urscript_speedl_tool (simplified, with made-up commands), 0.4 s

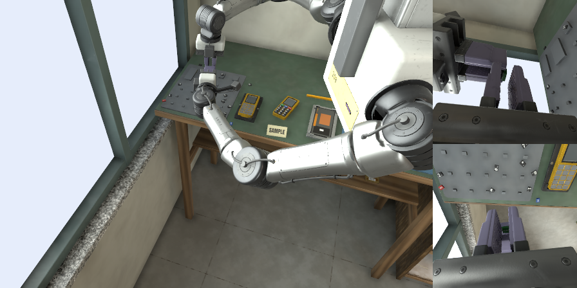R -12 730 1051, 0 100 0, 100 0 -10, 14. L -14 742 1018, 8 0 100, 1 100 0, 14. Base. Camera 1787, 1 74 67, 100 -1 0

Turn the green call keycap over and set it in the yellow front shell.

right: speedl(in_tool([0.005, 0.049, 0.045, 0.00, 0.00, 0.09]), a=5)
right: rq_move(228)
left: speedl(in_tool([0.000, -0.001, -0.087, 0.00, 0.00, 0.00]), a=5)
left: rq_move(217)
set_base([0.000, 0.000, 0.000])
